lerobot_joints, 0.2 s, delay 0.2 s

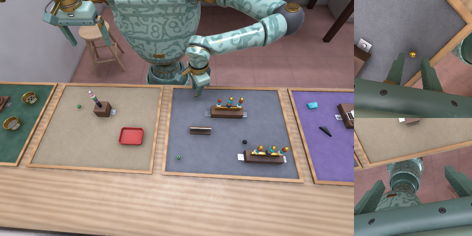R joints 128 46 -85 122 -104 125 -144, 373 -175 259, 0 0 -100, 0 -100 0, 110. L joints 101 50 -98 127 117 -101 43, 401 191 45, -1 1 -100, -91 -42 0, 30. Torso joints 265. Base. Camera 881 167 657, -49 -7 -87, -6 100 -5
{"right_j1.pos": 128.0, "right_j2.pos": 46.2, "right_j3.pos": -84.9, "right_j4.pos": 122.0, "right_j5.pos": -104.2, "right_j6.pos": 124.9, "right_j7.pos": -144.4, "right_grip.pos": 100, "left_j1.pos": 101.1, "left_j2.pos": 49.9, "left_j3.pos": -98.2, "left_j4.pos": 126.8, "left_j5.pos": 117.1, "left_j6.pos": -101.2, "left_j7.pos": 43.5, "left_grip.pos": 27, "t1.pos": 265.0, "forward.pos": 0.0, "left.pos": 0.0, "turn_left.pos": 0.0}

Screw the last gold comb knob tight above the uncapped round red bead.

{"right_j1.pos": 128.0, "right_j2.pos": 46.2, "right_j3.pos": -84.9, "right_j4.pos": 122.0, "right_j5.pos": -104.2, "right_j6.pos": 124.9, "right_j7.pos": -144.4, "right_grip.pos": 100, "left_j1.pos": 98.2, "left_j2.pos": 49.6, "left_j3.pos": -98.8, "left_j4.pos": 126.2, "left_j5.pos": 113.3, "left_j6.pos": -99.6, "left_j7.pos": 42.8, "left_grip.pos": 27, "t1.pos": 265.0, "forward.pos": 0.1, "left.pos": -0.2, "turn_left.pos": 0.0}
